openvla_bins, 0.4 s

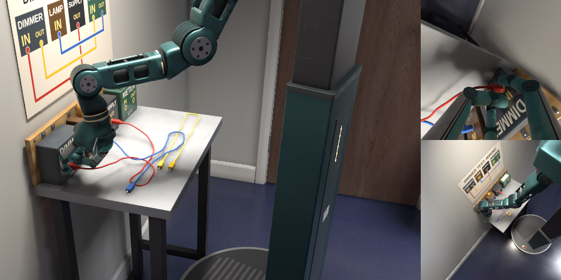R -331 68 1178, -49 70 52, -83 -55 -4, 30, tips 0 23 124, 21 12 151, -21 12 152. Base. Camera 672, 3 -88 -47

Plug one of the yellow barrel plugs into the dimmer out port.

137 120 124 128 128 128 51 128 128 128 128 128 128 128 128 128 128 128 128
